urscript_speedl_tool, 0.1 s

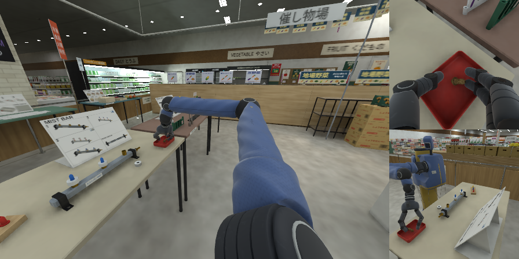R -242 424 927, -25 79 56, 92 1 40, 47, tips 0 -35 177, 15 33 178, -15 36 178. Camera 467, 0 36 93, 100 0 0

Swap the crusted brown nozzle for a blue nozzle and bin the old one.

speedl(in_tool([0.007, -0.002, -0.013, 0.00, 0.00, 0.00]), a=5)
rq_move(175)
set_thumb([0.000, 0.000, 0.000])
set_index([0.000, 0.000, 0.000])
set_middle([0.000, 0.000, 0.000])
